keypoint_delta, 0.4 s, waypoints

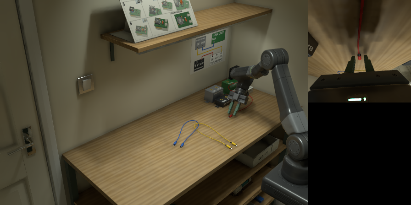R 467 997 1711, -37 82 -43, 76 1 -65, 26. Base. Camera 1021, 0 48 88, 100 0 0

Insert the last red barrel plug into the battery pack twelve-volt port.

R496509495520500483480500517 B500500500
